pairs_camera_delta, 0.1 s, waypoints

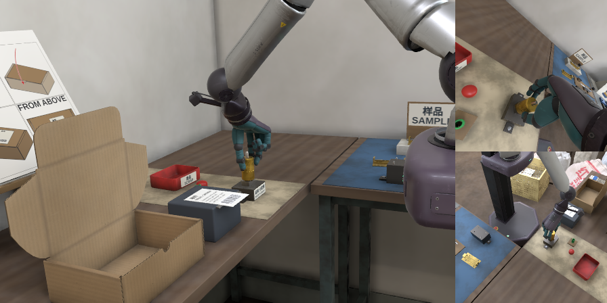R 51 26 1254, 5 97 26, 53 -24 81, 37, tips 15 20 124, 24 72 125, 7 72 125, -10 40 66, -21 39 60. Base. Camera 431, -6 -97 -25

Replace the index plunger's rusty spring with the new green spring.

position x=-2 y=+2 z=-5 rotation rx=+1.7 ry=+36.4 rz=+8.8 grip=-1 thumb thumb_x=+1 thumb_y=+2 thumb_z=+0 index index_x=+0 index_y=+0 index_z=+0 middle middle_x=+0 middle_y=+0 middle_z=+0 ring ring_x=+0 ring_y=+0 ring_z=+0 little little_x=-1 little_y=+0 little_z=-1 | base forward=-1 left=+0 turn_left=+0.0
